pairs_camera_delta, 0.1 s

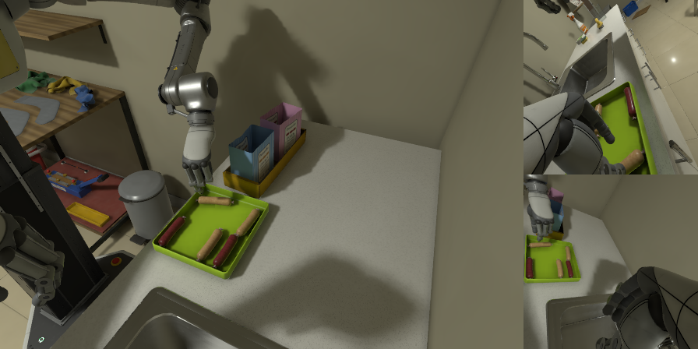R -287 131 372, 1 77 64, 94 -23 26, 31, tips 15 27 134, 25 74 136, 6 74 135, -11 75 132. L -152 22 805, 12 77 63, 10 -64 76, 17, tips 15 -27 134, 17 -74 135, 7 -47 81, -11 -44 71. Base. Camera 607, -1 -77 -64

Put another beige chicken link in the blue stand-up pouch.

R: position x=+0 y=+0 z=+0 rotation rx=-0.1 ry=+0.0 rz=+0.0 thumb thumb_x=+0 thumb_y=+0 thumb_z=+0 index index_x=+0 index_y=+0 index_z=+0 middle middle_x=+0 middle_y=+0 middle_z=+0 ring ring_x=+0 ring_y=+0 ring_z=+0 | L: position x=+1 y=+27 z=+22 rotation rx=-0.1 ry=-0.7 rz=-0.4 grip=+1 thumb thumb_x=+0 thumb_y=+0 thumb_z=+0 index index_x=+0 index_y=+0 index_z=+0 middle middle_x=+0 middle_y=+0 middle_z=-1 ring ring_x=+0 ring_y=+0 ring_z=+0 | base forward=+0 left=+0 turn_left=+0.0
